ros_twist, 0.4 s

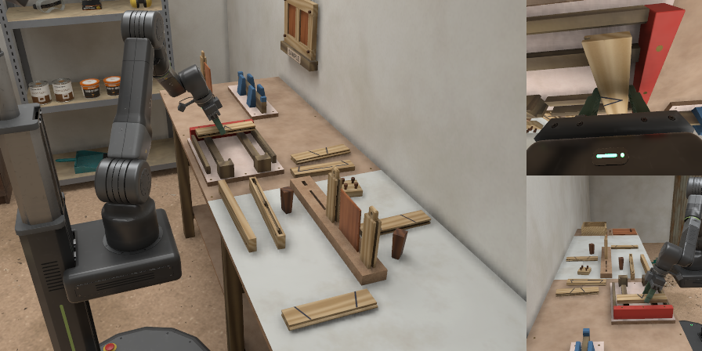R 442 480 82, 40 0 -92, 0 100 0, 49. Base. Camera 41 -1206 864, 28 82 -50, 95 -32 -1

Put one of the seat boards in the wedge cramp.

twist: {linear: {x: 0.003, y: 0.000, z: -0.022}, angular: {x: 0.00, y: 0.00, z: -0.02}}
gripper: {position: 0.039}
cmd_vel: {linear: {x: 0.000, y: 0.000}, angular: {z: 0.000}}
